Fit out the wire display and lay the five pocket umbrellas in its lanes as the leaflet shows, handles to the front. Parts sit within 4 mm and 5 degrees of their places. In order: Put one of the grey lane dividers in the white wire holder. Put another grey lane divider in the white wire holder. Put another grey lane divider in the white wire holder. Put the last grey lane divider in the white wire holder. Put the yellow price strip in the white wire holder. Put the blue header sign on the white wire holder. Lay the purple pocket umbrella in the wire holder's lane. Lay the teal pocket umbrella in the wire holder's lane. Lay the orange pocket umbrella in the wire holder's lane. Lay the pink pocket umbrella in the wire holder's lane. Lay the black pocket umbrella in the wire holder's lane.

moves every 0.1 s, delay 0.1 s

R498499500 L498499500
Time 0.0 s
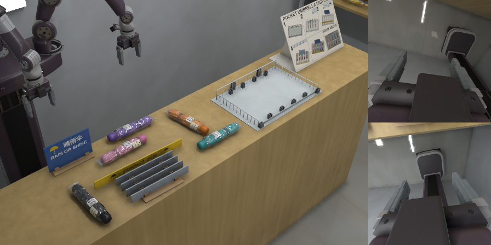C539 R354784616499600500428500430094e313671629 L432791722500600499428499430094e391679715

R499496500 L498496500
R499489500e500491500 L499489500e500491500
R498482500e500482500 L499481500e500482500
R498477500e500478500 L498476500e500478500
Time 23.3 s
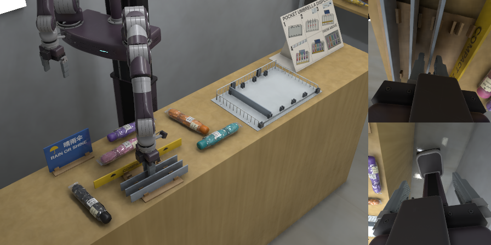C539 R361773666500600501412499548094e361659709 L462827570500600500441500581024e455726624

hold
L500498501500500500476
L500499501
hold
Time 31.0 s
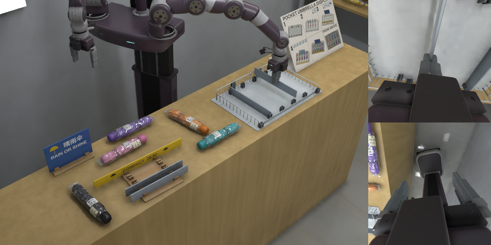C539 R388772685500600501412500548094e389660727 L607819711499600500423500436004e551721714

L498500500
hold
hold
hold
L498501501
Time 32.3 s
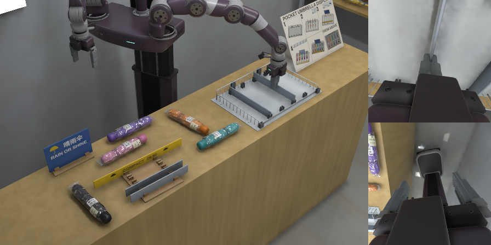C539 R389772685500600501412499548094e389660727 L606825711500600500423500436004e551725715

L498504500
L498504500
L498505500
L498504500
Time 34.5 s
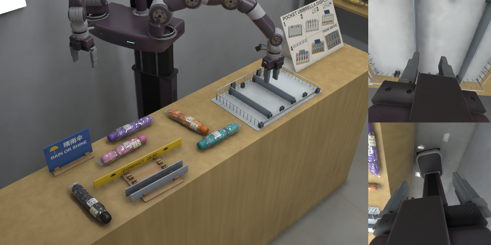C539 R388772685500600501412499548094e389660727 L598809701501600501414501448044e546705709

L458489450500521501500
L457489449499521501500
L457489450499521501500
L457489450500521501500
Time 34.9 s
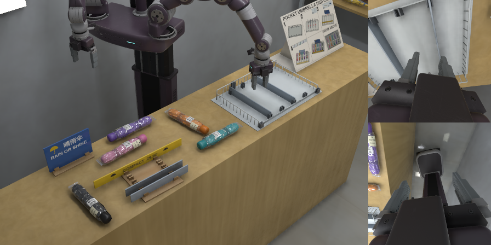C539 R388773685500600501412499548094e389660727 L580804680501600501403501477044e537694696

L457489450500521501500
L457489450499521501500
L458489450499521501500
L457489450500522501500
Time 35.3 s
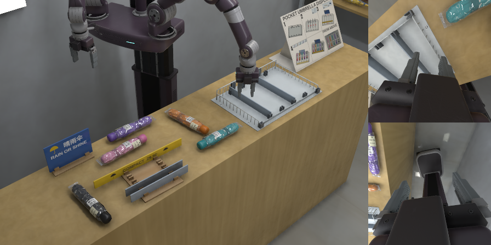C539 R388773685500600501412499548094e389660727 L562800659501600501400501508044e526688683

L457489451500521501500
L458489451499521501500
L457489450499521501500
L457489450499521501500
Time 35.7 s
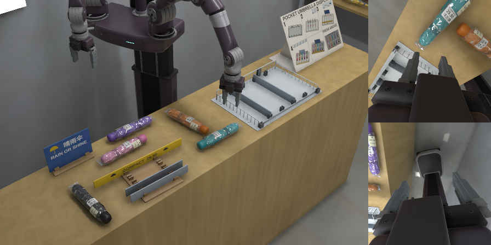C539 R388773684500600501412499548094e389660727 L544796638501600501408501538044e514685671

L457489450500521501500
L458489451500521501500
L460490454499520501500
L464491459499518501500
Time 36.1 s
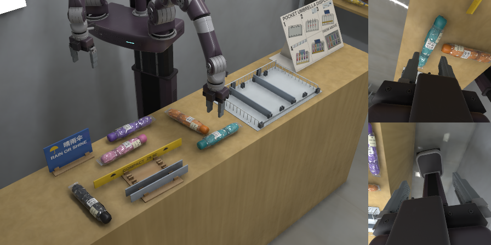C539 R388773684500600501412499548094e389660727 L526791616501600501424500565044e502687661

L472492468499514501500
L480494478499510500500
L489497490499505500500
L496498497
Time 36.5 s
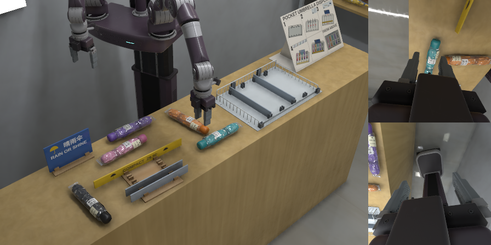C539 R388773684500600501412499548094e389660727 L514789602501600501440500580044e495690655

hold
hold
hold
hold
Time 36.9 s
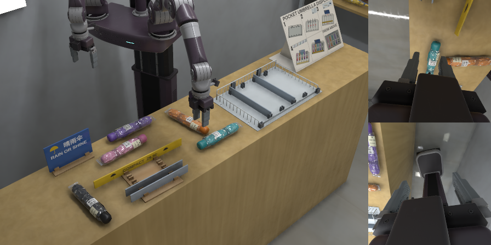C539 R388773684500600501412499548094e389660727 L513788601500600500440500580044e494691654

L500498502
L500498503
hold
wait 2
B503499500
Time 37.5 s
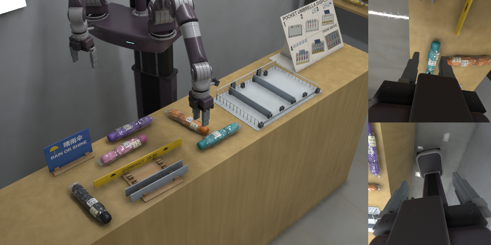C539 R388773684500600501412499548094e389660727 L513788601500600500440500580044e495690655

B513495500
B526489500
B539484500
L493500496 B547481500
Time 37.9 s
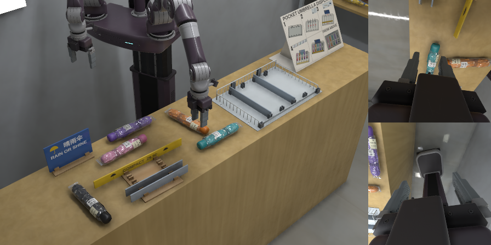C539 R385772682499600500412499548094e384660723 L510788599500600499440500580044e490690651

B552479500
B551479500
B546481500
B536486500
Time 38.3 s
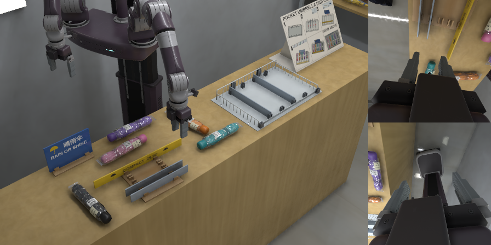C539 R365773665500600501412500548094e366660708 L489788582501600500440500580044e472690636

B523491500
B510496500
hold
hold
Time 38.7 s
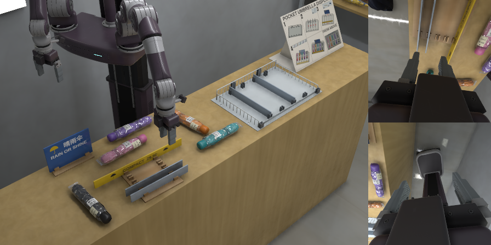C539 R356773658500600501412500548094e358659702 L481788575501600500440500580044e463690629

hold
hold
hold
hold
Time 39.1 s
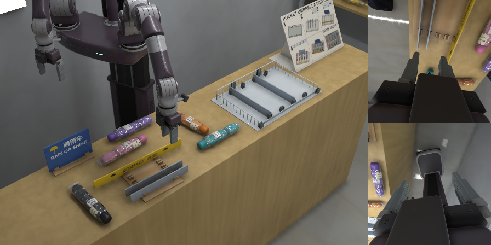C539 R357772659500600501412499548094e358660701 L482788576500600500440500580044e463690629

hold
hold
hold
L493507496500500500480
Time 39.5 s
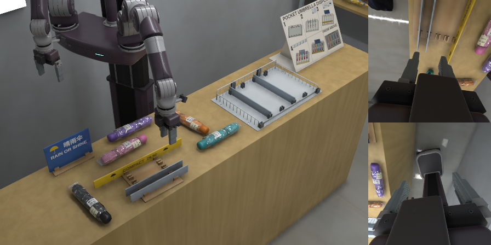C539 R357773659500600501412499548094e358659701 L481788576500600500440500580044e463690629

L486517489
L479526483
L476532479
L477534480
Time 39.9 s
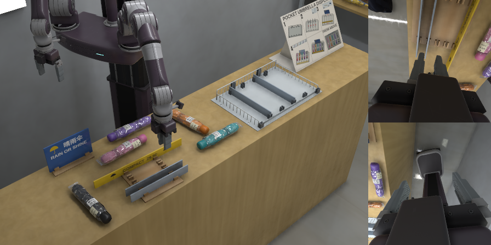C539 R357773659500600501412500548094e358660701 L476795571500600501440500580024e461697625

L480534484
L486532490
L491530494
L495529498
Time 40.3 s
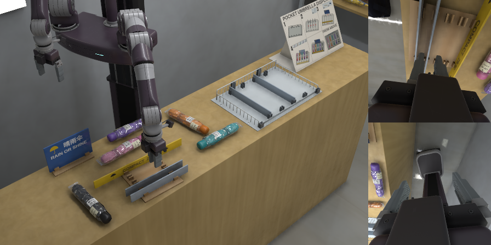C539 R357773659500600501412499548094e358659701 L468810564500600501440499580024e457713619

L498530500
L499526501
L500521501
L500512501
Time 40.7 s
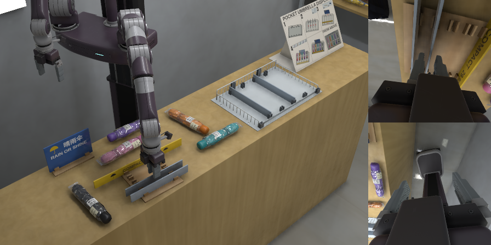C539 R357773659500600501412500548094e358659701 L467823563500600501440499580024e456724617

L500505502
hold
hold
hold
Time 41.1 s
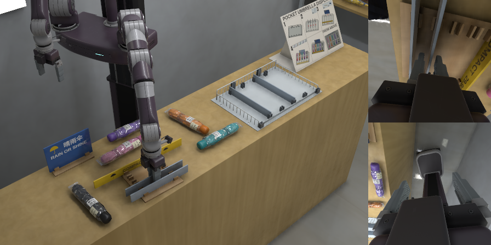C539 R357773659500600501412499548094e358659701 L467827563500600500440500580024e456728617

L499499501500500500476
hold
hold
L500499502
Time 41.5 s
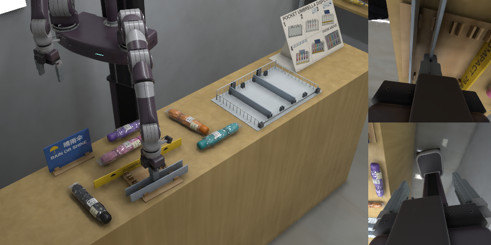C539 R357773659500600501412499548094e358660701 L467827562500600501440500580004e456728617

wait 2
L500486502
L500472502
L500459502
L502454506500499500500
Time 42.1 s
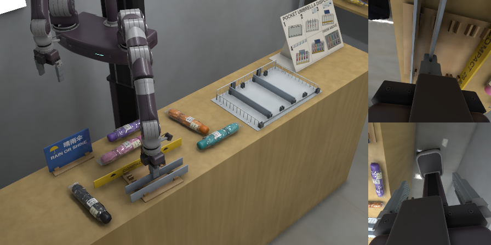C539 R357773659500600501412499548094e358660701 L467822563500600500440500580004e456722617

L509457517500495500500
L518465528501491500500
L527478540501487500500
L533489550501484501500
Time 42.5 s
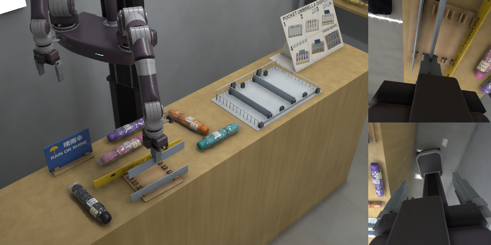C539 R357773659500600501412499548094e358660701 L471805569501600499435501576004e458704622

L536494555501482501500
L536494555501482500500
L537494556501481499500
L536495556501481499500
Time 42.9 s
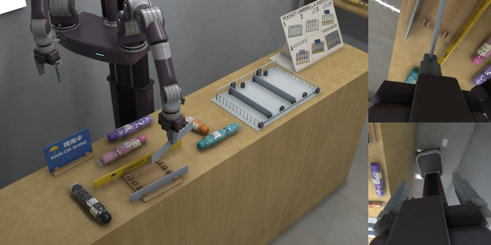C539 R357773659500600501412499548094e358660701 L487802590500600499418500557004e468692632

L536495555501482500500
L537495556501482500500
L537495556501482500500
L537495556501482499500
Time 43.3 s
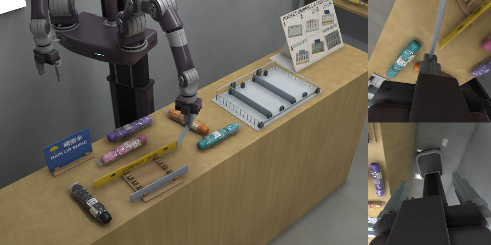C539 R357773659500600501412500548094e357660701 L503800613500600500405500532004e479685645

L536495556501481499500
L536495556501481499500
L537495556501481500500
L537495556501482500500
